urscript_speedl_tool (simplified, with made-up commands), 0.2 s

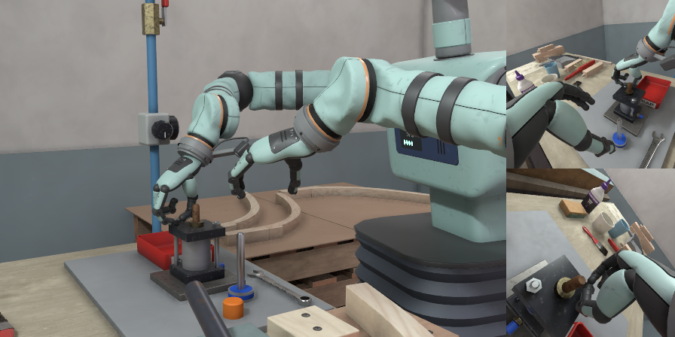R -130 234 912, 0 100 1, -75 1 -66, 4, tips 15 27 90, 15 49 92, 6 37 61. L 19 146 778, -7 82 57, 99 0 11, 60, tips 12 -3 105, 20 -75 105, 6 -76 105. Base. Camera 346, 0 15 99, 100 0 0

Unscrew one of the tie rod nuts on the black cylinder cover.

right: speedl(in_tool([0.002, 0.002, -0.003, 0.01, -0.02, -1.20]), a=5)
right: rq_move(255)
right: set_thumb([-0.002, 0.007, -0.002])
right: set_index([0.000, -0.006, -0.004])
right: set_middle([0.000, 0.000, -0.005])
left: speedl(in_tool([0.000, 0.000, 0.000, 0.00, 0.00, 0.00]), a=5)
left: rq_move(64)
left: set_thumb([0.000, 0.000, 0.000])
left: set_index([0.000, 0.000, 0.000])
left: set_middle([0.000, 0.000, 0.000])
set_base([0.000, 0.000, 0.00])
